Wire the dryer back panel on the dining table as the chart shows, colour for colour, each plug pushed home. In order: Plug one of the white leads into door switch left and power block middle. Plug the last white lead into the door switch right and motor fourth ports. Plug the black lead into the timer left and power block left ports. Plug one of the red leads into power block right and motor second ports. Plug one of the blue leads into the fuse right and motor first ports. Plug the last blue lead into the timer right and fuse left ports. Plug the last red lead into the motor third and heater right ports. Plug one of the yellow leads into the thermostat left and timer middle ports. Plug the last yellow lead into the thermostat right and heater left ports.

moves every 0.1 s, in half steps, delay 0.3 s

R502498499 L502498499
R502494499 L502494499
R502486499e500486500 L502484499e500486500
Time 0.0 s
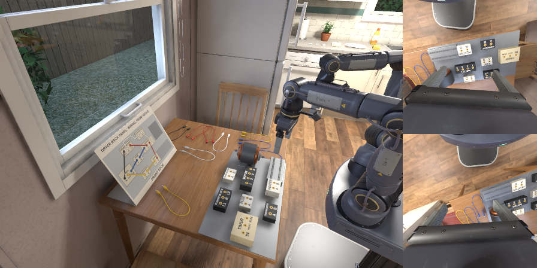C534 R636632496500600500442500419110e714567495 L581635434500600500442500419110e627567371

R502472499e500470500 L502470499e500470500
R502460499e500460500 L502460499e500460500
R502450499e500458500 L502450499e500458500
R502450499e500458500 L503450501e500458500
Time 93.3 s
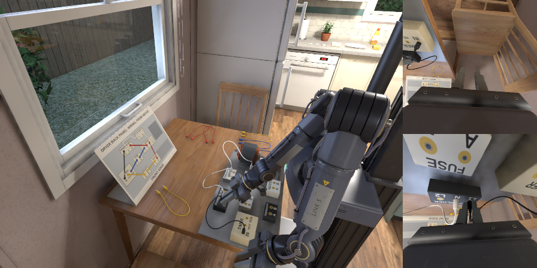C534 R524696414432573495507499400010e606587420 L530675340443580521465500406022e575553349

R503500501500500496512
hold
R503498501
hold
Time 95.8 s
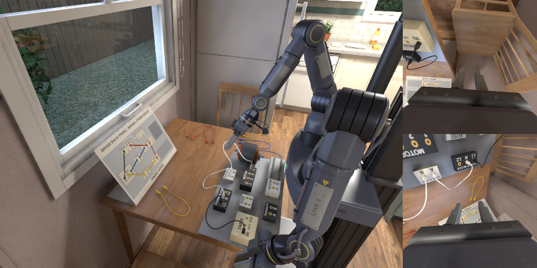C534 R529650451447580471468449420040e602542487 L530675340443580521465500406022e575553349

R491522598468522475500
R492534600468522473500e478534562
R494536599470522472500e472536546
R495536593473522472500
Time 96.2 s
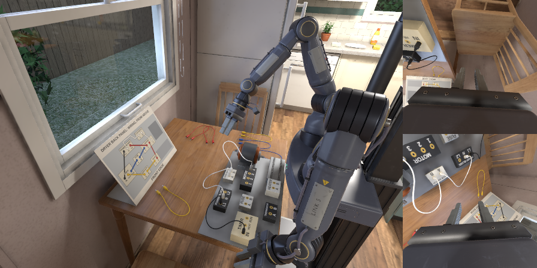C534 R527647471456580459446440442040e605543509 L530675340443580521465500406022e575553349

R495538596475522471500
R494542599473522469500
R494542599474522467500
R496540598476522466500
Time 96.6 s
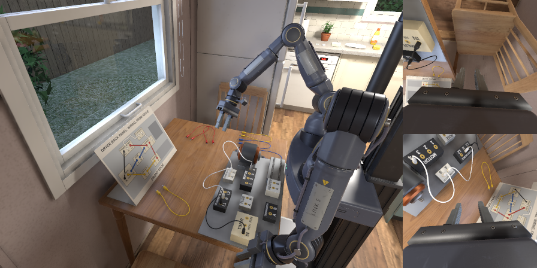C534 R525656493465578448425443466040e600551521 L530675340443580521465500406022e575553349

R495540593477520467500
R494544591479520466500
R495548589480520465500
R496556583480518465500
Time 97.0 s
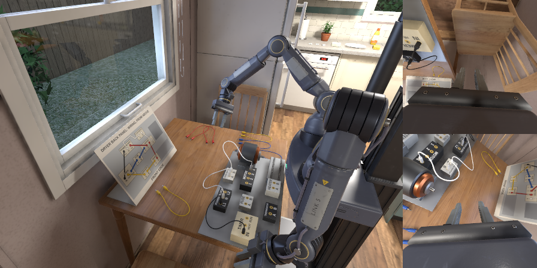C534 R523665514475575438409461490040e591564530 L530675340443580521465500406022e575553349

R495566574481518467500
R496578553487514473500
R499586532493508481500
R500572514496504493500
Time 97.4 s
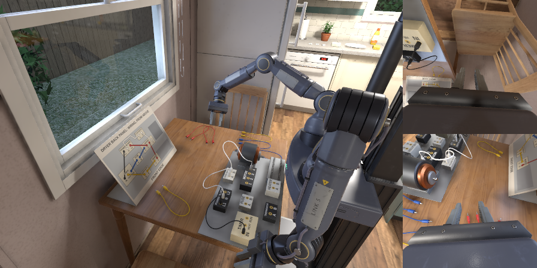C534 R521677534486569429401487507040e582586538 L530675340443580521465500406022e576553349

R500550504
R500524500
R500506500
hold
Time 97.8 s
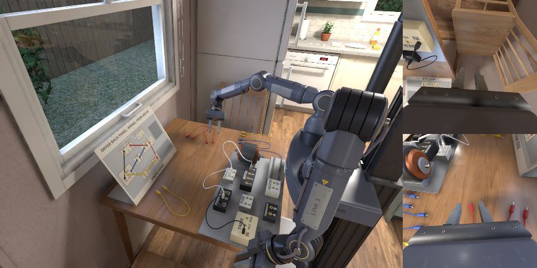C534 R521693540490567426401500513040e579611542 L530675341443580521465499406022e576553349

hold
R502506496500498500489
R502516492499494498500
R501528487499490498500
R499534487500490500500
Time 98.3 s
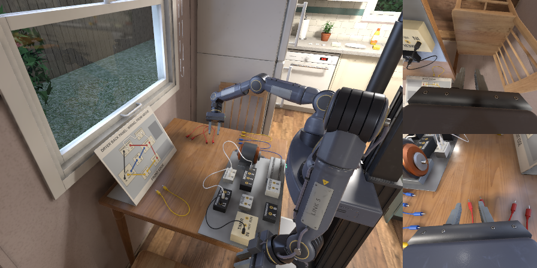C534 R521696540490567426401500514040e579615543 L530675340443580521465499406022e576553349

R500534486500494500500
R501528490
R501518494
R502510496
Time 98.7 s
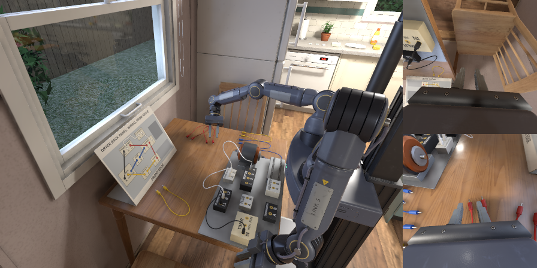C534 R520701538495567426400501507029e578624541 L530675341443580521465499406022e576553349

R502504499
hold
hold
R502498499500498500471
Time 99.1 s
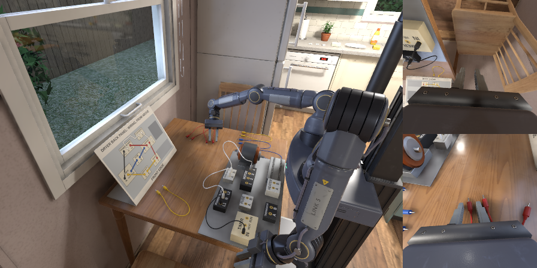C534 R520706536496567425400501506029e578629540 L530675340443580521465499406022e576553349

hold
hold
hold
hold
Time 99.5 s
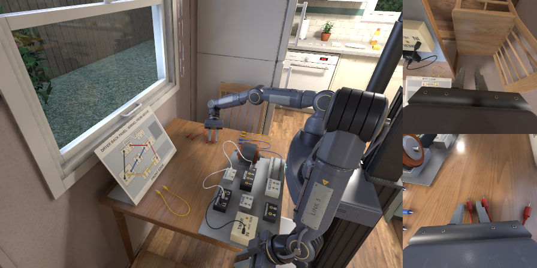C534 R520706536496567425400501506029e578630539 L530675340443580521465499406022e576553349

hold
hold
hold
hold
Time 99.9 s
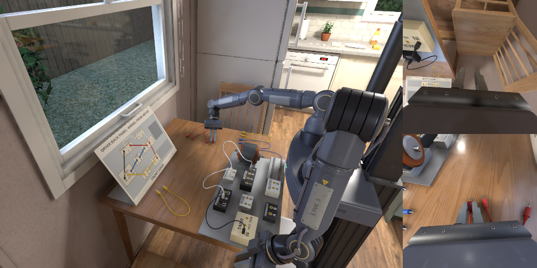C534 R520706536496567425400501506010e578631539 L530675340443580521465499406022e576553349

hold
R504498500
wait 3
R502488499 L501484509497502499500
R503474498 L501464521496502500538
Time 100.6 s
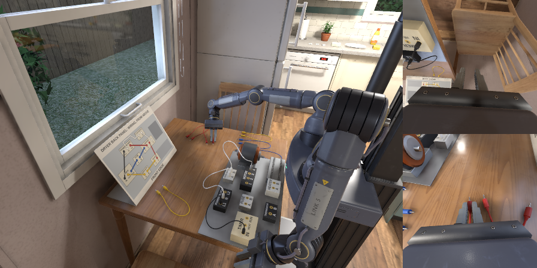C534 R520706536496566425400501506010e578630539 L530675340443580521465499406022e576553349

R503448501502500503500 L502440537494502502500
R503426501503498505500 L502422551491504501500
R504406502509492513500 L501414561489506502500
R507396503515486524500e505370490 L501420568489506505500
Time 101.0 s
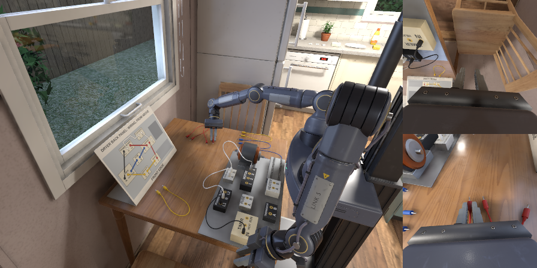C534 R520704536496567425400501506010e578626540 L530671343444580520464498407022e578550351

R505390504519480530500e517366478 L501432580489504505500
R502392503524478534500 L500446590490504504500
R502392503525476536500 L500462597492506503500
R502390503527474535500 L500476604494508502500
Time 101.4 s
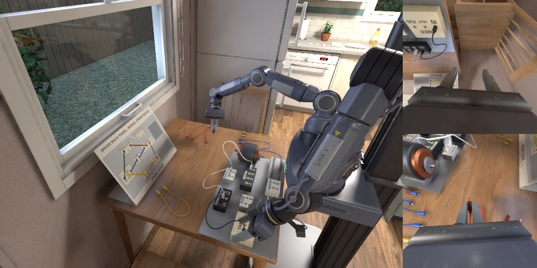C534 R521685536492571430401489500010e578600539 L530654356443580515461490408060e595537366

R503390505528474532500 L499486607497512502500
R505390504529474531500 L500494609500514500500
R507392503530472528500 L502498610502514499500
R508392505530472528500 L502498610502514499500
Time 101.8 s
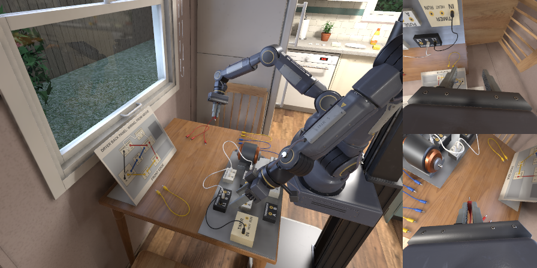C534 R521658537482581444410463475010e589568533 L529645380442580512457482412060e609534371

R509392506532472527500 L502498610502514499500
R510390505532470525500 L503498612503516498500
R515392505535470521500 L502498610503516498500
R518388505536470520500 L501500613503516498500e425510519
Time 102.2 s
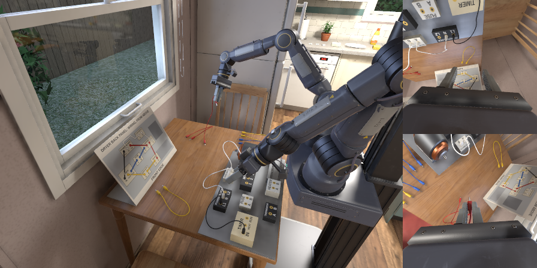C534 R522637538474587457426454451010e599555528 L529644401444581518449483416060e604535369

R520392506535470518500 L502498608505516497500e429510531
R521390508535470518500 L503498612505518497500
R524392508536470515500 L503498612505518497500
R526392507539470513500 L503498612505518497500
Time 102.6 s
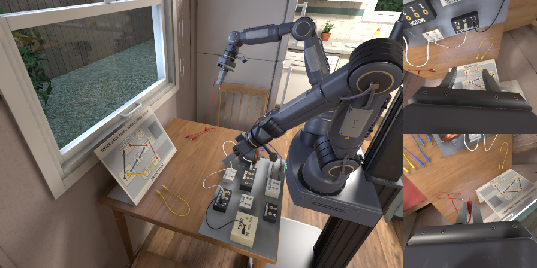C534 R525613540467591474448459425010e613544521 L529645426448581525439485422060e589537370

R528394506540470510500 L503498609505516497500
R528396506537470510500 L504498611507518496500
R521422503528478506500 L503498609507518496500
R515446502519486504500 L502498610505518497500
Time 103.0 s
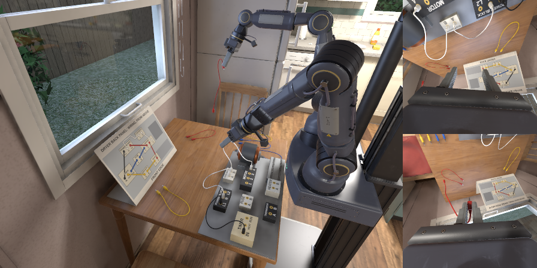C534 R530586542459591493475482405010e629537516 L529645454455582535428490431060e570542382

R507474500510492501500 L502498608505516497500
R503490498503498501500 L503498609505516497500
R502498499 L502498608503516498500
L503500609503516498500
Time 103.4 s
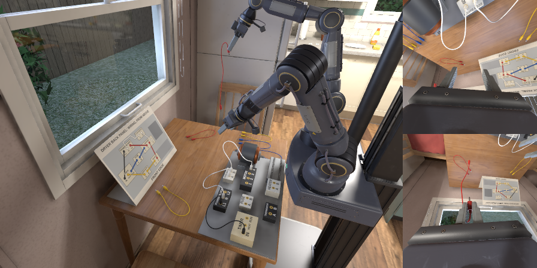C534 R534572543455589504489499401010e633536515 L529645476462582543420494440060e561546391

L503504609506516498500e460552564
L502506608506516498500e463558564
L501514606504516500500e469560570
L502518596503514501500e477558569
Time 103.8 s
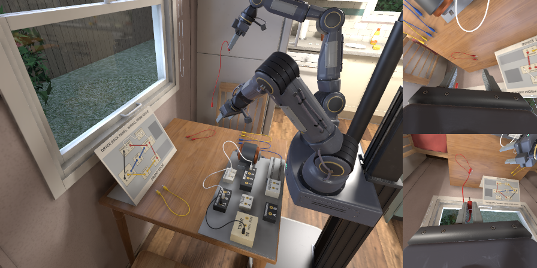C534 R534571543455589505490500400010e633536515 L529645500470582549414498450060e552555406

L501516573503510501500
L501510549503506501500
L501504523
hold
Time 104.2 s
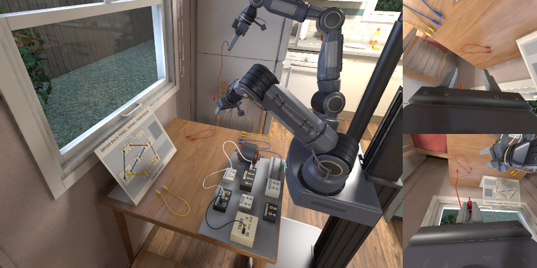C534 R534571543455589505490500401010e633535515 L529648524477581554408500460060e545568421

hold
hold
hold
hold
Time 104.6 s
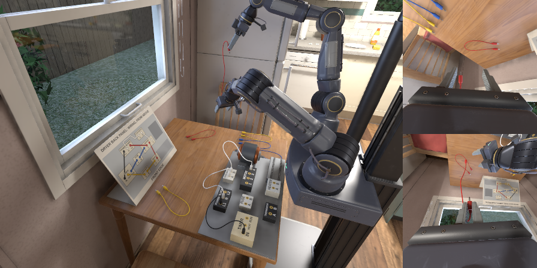C534 R534571543455589504490500400010e633535515 L529650531478580555407500463060e544572427

R501498494 L500498496
hold
L501498494
hold
